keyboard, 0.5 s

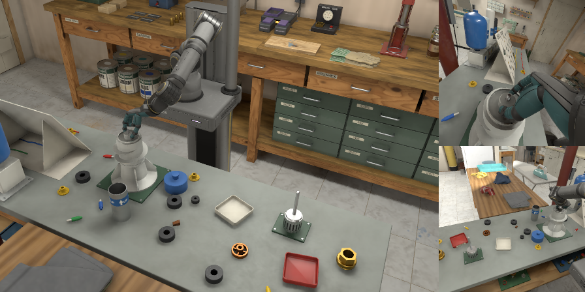R -300 806 1155, -34 87 -36, -73 0 68, 16, tips 14 19 104, 13 57 105, 6 38 53. Base. Camera 1014, 1 60 80, 100 -2 0

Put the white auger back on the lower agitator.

> r8 z4 thumb -1 -14 3 index -2 13 2
